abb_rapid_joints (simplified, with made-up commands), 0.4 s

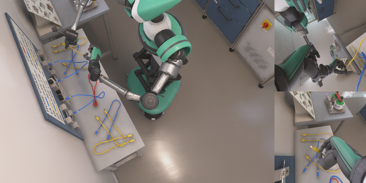R joints 102 48 -101 97 -111 99 1, 559 -286 979, 54 3 -84, -49 -80 -34, 0, tips 18 39 106, 19 54 108, 7 45 63, -10 43 56, -22 41 51. L joints 74 34 -65 97 -45 56 39, 449 -102 1102, 35 -89 -30, 93 37 -1, 14, tips 17 -26 107, 18 -67 108, 6 -44 74, -10 -40 66, -22 -39 59. Torso joints 267. Base. Camera 498 672 2209, -15 -33 -93, -88 48 -2
T_ROB_R: MoveAbsJ [102.3,48.5,-100.6,96.7,-110.6,98.9,1.3], v10, fine, tool0;
T_ROB_R: g_MoveTo 0.0;
T_ROB_R: Set_thumb [17.7,39.1,105.9];
T_ROB_R: Set_index [18.8,54.4,107.7];
T_ROB_R: Set_middle [6.8,44.7,63.0];
T_ROB_R: Set_ring [-10.1,42.8,55.9];
T_ROB_R: Set_little [-21.5,41.3,50.9];
T_ROB_L: MoveAbsJ [73.6,33.6,-64.6,97.2,-44.7,56.0,38.8], v10, fine, tool0;
T_ROB_L: g_MoveTo 14.2;
T_ROB_L: Set_thumb [17.3,-26.3,106.6];
T_ROB_L: Set_index [17.6,-67.3,107.6];
T_ROB_L: Set_middle [6.5,-43.7,74.0];
T_ROB_L: Set_ring [-10.1,-40.1,66.2];
T_ROB_L: Set_little [-21.7,-39.1,59.3];
Set_torso [267.3];
Set_base [0.0,0.0,0.0];

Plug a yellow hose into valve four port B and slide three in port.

T_ROB_R: MoveAbsJ [109.6,54.7,-95.4,105.5,-109.6,99.8,-7.4], v300, fine, tool0;
T_ROB_R: Set_thumb [20.2,55.1,95.7];
T_ROB_R: Set_index [22.3,38.9,97.4];
T_ROB_R: Set_middle [6.8,45.2,62.4];
T_ROB_R: Set_ring [-10.2,43.4,55.2];
T_ROB_R: Set_little [-21.5,42.3,50.9];
T_ROB_L: MoveAbsJ [73.5,33.6,-64.6,97.3,-44.7,55.9,38.6], v10, fine, tool0;
T_ROB_L: g_MoveTo 14.4;
T_ROB_L: Set_thumb [17.3,-26.7,106.7];
T_ROB_L: Set_index [17.6,-67.4,107.5];
T_ROB_L: Set_middle [6.5,-43.8,74.1];
T_ROB_L: Set_ring [-10.0,-40.7,66.5];
T_ROB_L: Set_little [-21.3,-39.0,59.0];
Set_base [0.1,0.0,0.0];
